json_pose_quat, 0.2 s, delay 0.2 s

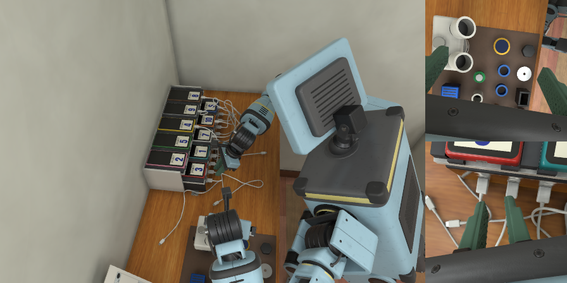R 532 65 66, 39 33 -86, 65 -76 0, 22. L 335 335 278, 11 -40 -91, -97 -25 0, 110. Base. Camera 181 655 1125, 33 -53 -78, -88 -47 -5
{"right": {"position": [0.532, 0.065, 0.066], "rotation": [0.092, -0.903, -0.335, -0.251], "gripper": 0.022}, "left": {"position": [0.335, 0.335, 0.278], "rotation": [0.127, 0.773, -0.599, 0.167], "gripper": 0.110}, "base": [0.000, 0.000, 0.000]}

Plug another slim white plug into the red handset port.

{"right": {"position": [0.514, 0.084, 0.067], "rotation": [0.148, -0.797, -0.544, -0.218]}}
